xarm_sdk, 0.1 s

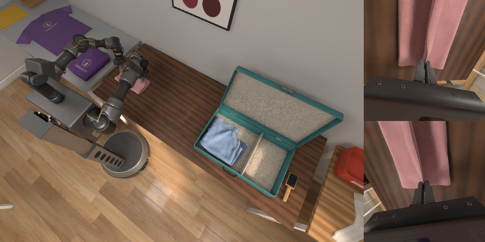R 585 -44 69, -27 9 -96, 96 -5 -28, 4. L 592 194 69, -28 -5 -96, -96 8 28, 4. Base. Camera 6 -833 1261, 33 23 -92, 51 -86 -3
right.set_servo_cartesian([585.2, -43.6, 68.6, -163.9, -4.2, 86.0])
right.set_gripper_position(33)
left.set_servo_cartesian([591.9, 193.5, 68.8, 163.8, -3.7, -93.5])
left.set_gripper_position(33)
base.move(0.0, 0.0, 0.0)

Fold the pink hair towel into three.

right.set_servo_cartesian([602.3, -44.7, 48.4, -164.0, -4.1, 86.1])
right.set_gripper_position(15)
left.set_servo_cartesian([609.1, 192.5, 48.6, 163.8, -3.7, -93.5])
left.set_gripper_position(11)
base.move(-0.2, 0.0, 0.0)
